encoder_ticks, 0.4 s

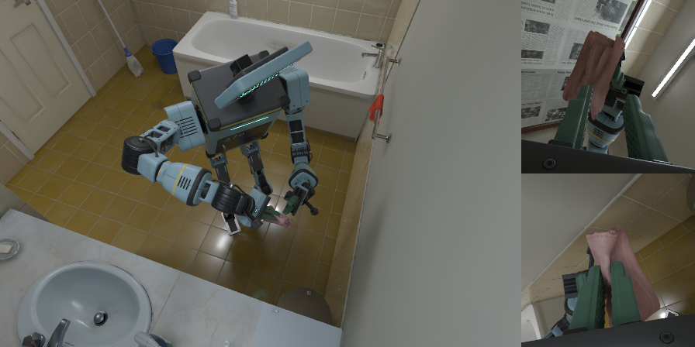R joints -25 144 55 90 -28 46 8, 581 -99 1142, 21 68 -70, 41 -71 -57, 8. L joints 45 4 -27 99 -40 27 -19, 542 -21 1069, 42 -67 61, -28 54 79, 30. Torso joints 415. Camera 970 -344 2039, -51 25 -82, 44 90 0
1763,3689,2677,3066,1729,2568,2136,8,2565,2091,1739,3171,1587,2354,1834,30,415

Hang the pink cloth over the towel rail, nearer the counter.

1763,3689,2678,3067,1729,2568,2135,4,2560,2008,1751,3127,1595,2384,1781,30,415
